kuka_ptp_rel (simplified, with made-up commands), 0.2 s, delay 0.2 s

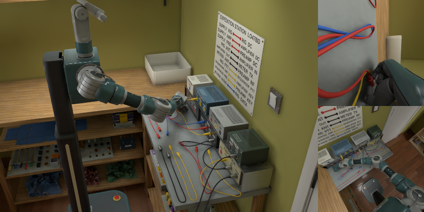R joints 60 4 -90 57 92 -22 -89, 613 219 2, 63 24 -74, -36 93 0, 9, tips 18 30 106, 18 64 108, 6 43 74, -10 40 66, -22 39 60. Torso joints 727. Base. Camera 72 -1411 1031, 19 84 -51, 97 -23 -1

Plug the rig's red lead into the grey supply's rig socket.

PTP_REL {A1 0.36, A2 0.68, A3 -0.90, A4 1.57, A5 -1.62, A6 0.57, A7 2.51}
GRIP(9.0)
